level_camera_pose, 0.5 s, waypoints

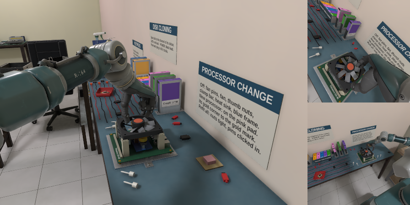R -56 297 612, -6 100 4, 72 2 69, 54, tips 15 12 124, 24 81 125, 6 81 125, -10 40 66, -21 40 59. Base. Camera 429, 0 38 92, 100 1 0
R486574403494600504572502569054t500500500i500500500m500500500r500500500l500500500 B500500500

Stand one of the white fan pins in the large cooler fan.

R486574397487599508568503573054i500501500r500500499
